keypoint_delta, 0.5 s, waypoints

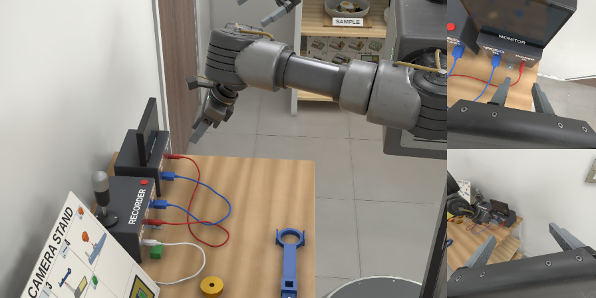R 62 729 1616, -82 38 -43, -51 -15 85, 110. L -92 922 1327, -52 85 6, 10 -1 99, 45. Camera 1042, -1 59 81, 100 2 0

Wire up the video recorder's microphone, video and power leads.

R500500500500499500500499500 L572442493502501499502500499
